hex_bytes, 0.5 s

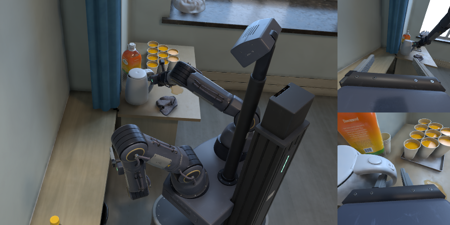R 19 1295 1708, -43 57 70, 85 0 52, 38. L -77 1164 1047, -28 7 96, 96 -4 29, 110. Camera 1403, 6 67 74, 100 -9 0

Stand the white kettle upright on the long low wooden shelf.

8037FE80F800800800FF3800800800800800800000
